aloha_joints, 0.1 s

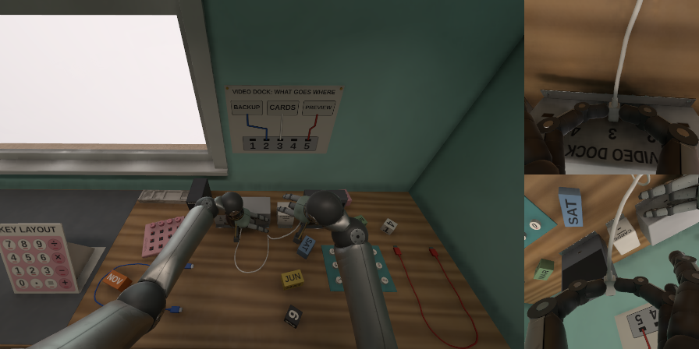R joints 5 0 -10 123 -35 -97 -20, 539 -137 985, 54 0 -84, 37 90 23, 7, tips 0 -15 128, 23 77 145, 0 10 131, -23 78 145. L joints 27 6 -23 71 -49 -71 -24, 614 83 792, 26 -7 -96, 7 100 -6, 10, tips 0 17 129, 23 -103 129, 0 -11 131, -23 -103 129. Torso joints 823. Base. Head 0 44. Camera 136 0 1554, 72 0 -70, 0 -100 0
[0.471, 0.102, -0.407, 1.231, -0.853, -1.247, -0.412, 0.08, 0.000, 0.017, 0.129, 0.023, -0.103, 0.129, 0.000, -0.011, 0.131, -0.023, -0.103, 0.129, 0.093, 0.007, -0.169, 2.147, -0.617, -1.701, -0.348, 0.06, 0.000, -0.015, 0.128, 0.023, 0.077, 0.145, 0.000, 0.010, 0.131, -0.023, 0.078, 0.145, 0.823, 0.000, 0.000, 0.000, 0.001, 0.768]

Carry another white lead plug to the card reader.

[0.467, 0.109, -0.416, 1.242, -0.845, -1.242, -0.411, 0.09, 0.000, 0.018, 0.129, 0.023, -0.102, 0.130, 0.000, -0.012, 0.130, -0.023, -0.102, 0.130, 0.092, 0.007, -0.169, 2.149, -0.617, -1.702, -0.348, 0.00, 0.000, -0.008, 0.124, 0.023, 0.077, 0.145, 0.000, -0.002, 0.125, -0.023, 0.077, 0.145, 0.823, 0.000, 0.000, 0.001, 0.002, 0.768]
